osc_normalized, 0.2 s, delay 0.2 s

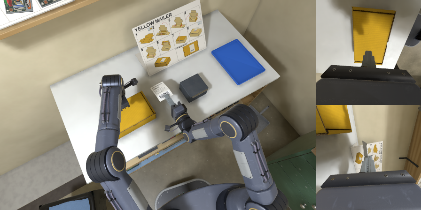R 620 -18 156, 97 22 -7, 6 2 100, 0. L 638 201 177, 4 1 -100, -97 -22 -4, 0. Base. Camera 202 128 1078, 39 -9 -92, -30 -95 -3

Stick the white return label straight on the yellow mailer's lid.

[-0.117, 0.309, -0.048, 0.000, 0.000, 0.000, 0.99, 0.000, 0.000, 0.000, 0.000, 0.000, 0.000, 0.99, 0.000, 0.000, 0.000]
